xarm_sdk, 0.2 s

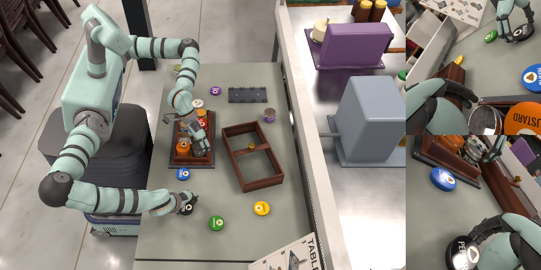R 428 -395 815, 0 0 -100, 71 71 0, 53, tips 13 7 105, 20 72 106, 6 72 106. L 468 -163 873, 1 1 -100, -71 71 0, 61, tips 12 -1 105, 20 -74 106, 5 -76 105. Base. Camera 565 -943 1873, -6 64 -77, 100 4 -5
right.set_servo_cartesian([427.5, -395.5, 815.4, -180.0, 0.1, 135.1])
right.set_gripper_position(554)
right.move_thumb(12.5, 6.6, 104.6)
right.move_index(19.9, 71.7, 105.6)
right.move_middle(5.7, 71.8, 105.6)
left.set_servo_cartesian([468.1, -163.3, 873.1, 179.9, 0.6, -134.8])
left.set_gripper_position(643)
left.move_thumb(11.7, -1.4, 104.5)
left.move_index(20.5, -74.5, 105.8)
left.move_middle(5.0, -75.5, 105.5)
base.move(0.0, 0.0, 0.0)

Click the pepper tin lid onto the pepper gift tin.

right.set_servo_cartesian([427.7, -395.7, 815.3, -180.0, 0.1, 135.0])
right.set_gripper_position(475)
right.move_thumb(12.5, 9.8, 104.6)
right.move_index(19.9, 67.7, 105.6)
right.move_middle(5.7, 66.8, 105.6)
left.set_servo_cartesian([482.7, -153.9, 893.5, 179.9, 0.6, -133.3])
left.set_gripper_position(726)
left.move_thumb(12.7, 1.6, 104.5)
left.move_index(20.4, -79.4, 105.7)
left.move_middle(5.0, -80.2, 105.4)
